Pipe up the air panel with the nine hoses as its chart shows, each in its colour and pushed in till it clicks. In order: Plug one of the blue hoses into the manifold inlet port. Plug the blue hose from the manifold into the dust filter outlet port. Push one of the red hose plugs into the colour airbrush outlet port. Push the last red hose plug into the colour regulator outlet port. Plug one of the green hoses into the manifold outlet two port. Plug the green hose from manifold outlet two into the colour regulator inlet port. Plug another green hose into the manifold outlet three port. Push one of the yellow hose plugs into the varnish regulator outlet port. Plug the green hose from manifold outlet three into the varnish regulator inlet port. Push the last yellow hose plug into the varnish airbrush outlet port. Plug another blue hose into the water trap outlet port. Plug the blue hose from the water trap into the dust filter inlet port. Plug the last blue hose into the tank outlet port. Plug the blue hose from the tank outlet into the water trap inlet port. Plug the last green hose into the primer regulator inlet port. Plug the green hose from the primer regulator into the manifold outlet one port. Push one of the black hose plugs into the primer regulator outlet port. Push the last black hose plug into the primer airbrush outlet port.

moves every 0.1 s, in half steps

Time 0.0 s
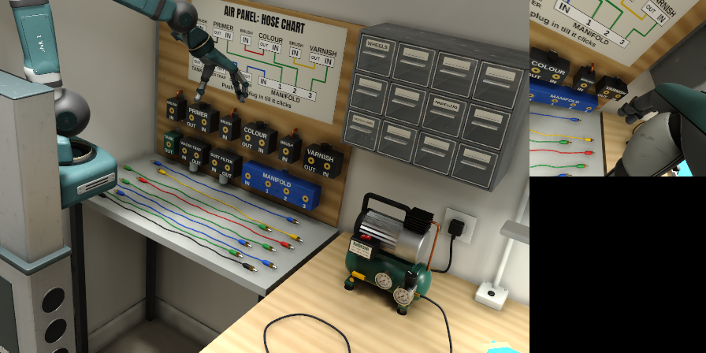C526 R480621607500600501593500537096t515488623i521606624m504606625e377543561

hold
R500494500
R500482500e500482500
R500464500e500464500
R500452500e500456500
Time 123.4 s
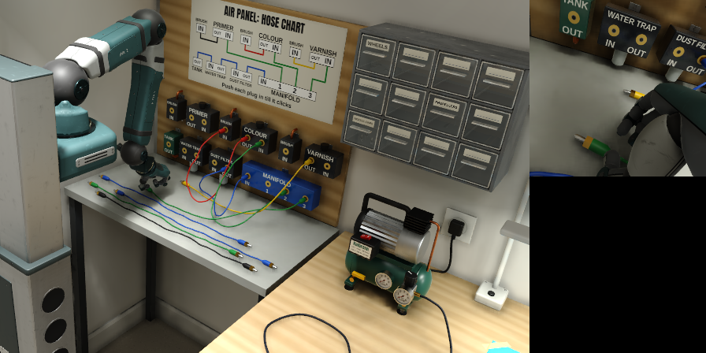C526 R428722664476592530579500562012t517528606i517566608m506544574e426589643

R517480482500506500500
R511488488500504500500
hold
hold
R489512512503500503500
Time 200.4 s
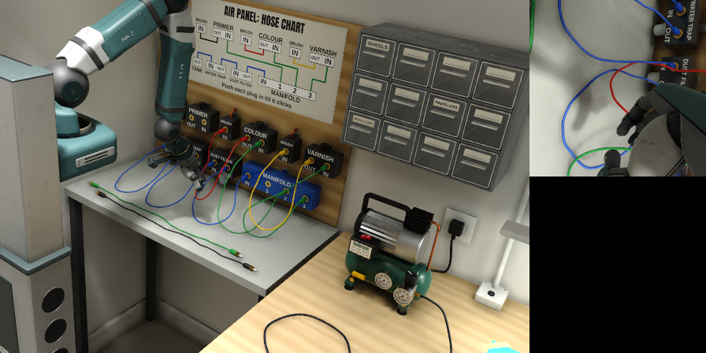C526 R473701622554579473504530595011t517528606i518565608m506544574e446560611

R570524411518548492500
R571524409519548490500
R569526406519548490500
R566526401518548488500
R562526402518546488500
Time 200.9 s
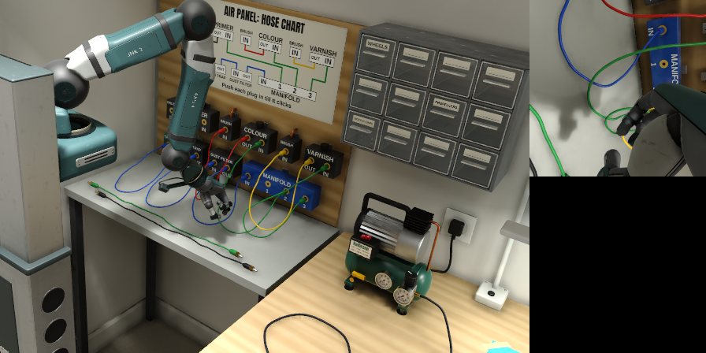C526 R491708597547581464549510587011t517528606i518565608m506544574e463571595

R554530411515540489500
R544536425511532490500
R527544449506520491500
R513546474503510497500
R504530491
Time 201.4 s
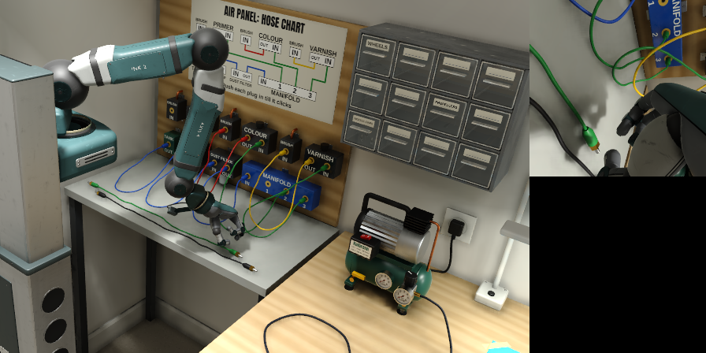C526 R498718583543581461566500575011t517528606i518565608m506544574e472585583

hold
R500502500
hold
hold
hold
R510520502499498498500
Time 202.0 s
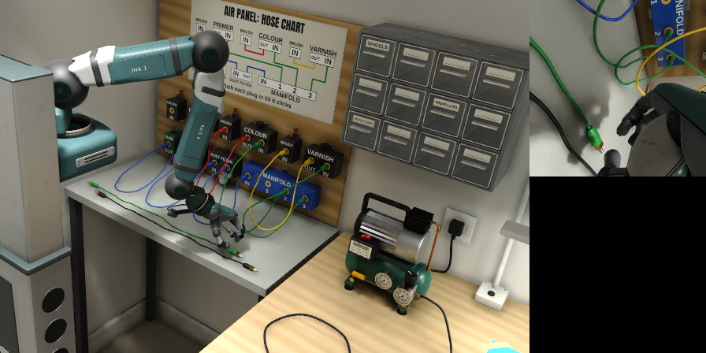C526 R499719583544581461566500575011t517528606i518565608m506544574e473586583

R517540504
R514542503
R503532503
R500518502
hold
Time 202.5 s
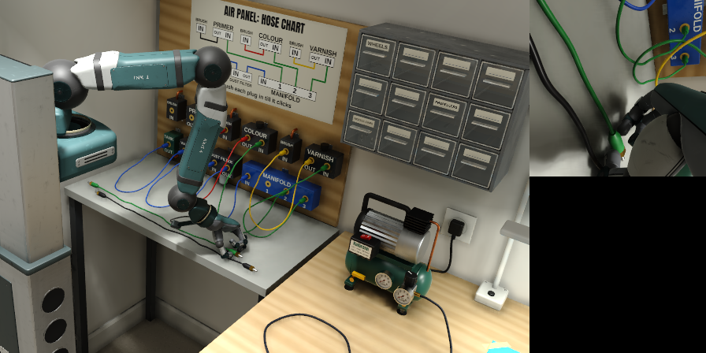C526 R501728584545581461566500575011t517528606i518565607m506544574e475596583

hold
Rt501505500i500496501
hold
Ri501495500
Ri501495500
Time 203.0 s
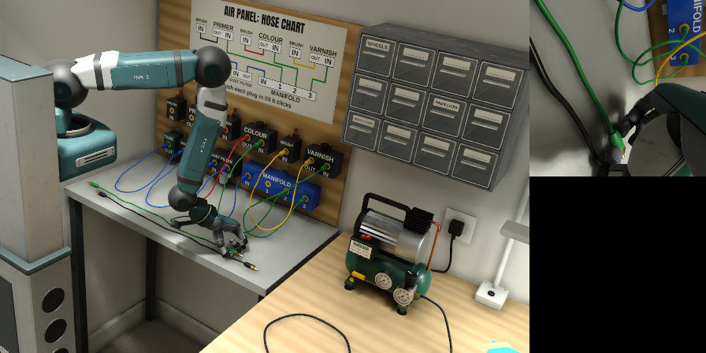C526 R501728584545581461566500575005t518533606i518561608m506544574e475595583

Rt500502500i501495500
Ri500495500
R499502498498500500500t500500499i500498499
Rt501503498i501495498m500500498
Rt501507496i502493496m500500497
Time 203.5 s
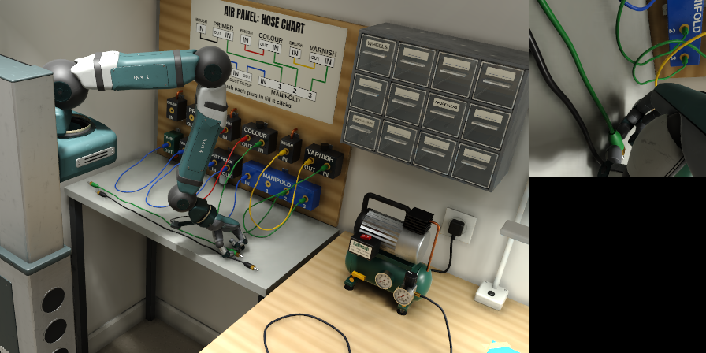C526 R501728584545580461565500576003t518533606i519558608m506544573e475596583

R500502500500500500500i501493497m500500497
Ri501493497m500500497
Rm500500497
Rm500500497
Rt500507497m500500497
hold
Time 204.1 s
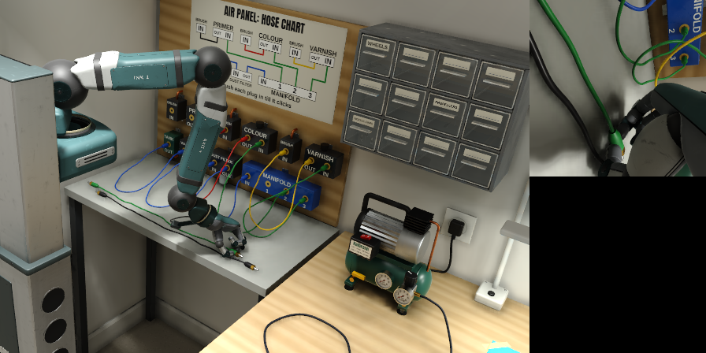C526 R501727584545580461565500576002t518534606i519558608m506544567e475596583

Rm500500497
hold
Ri501492496m500500497
hold
hold
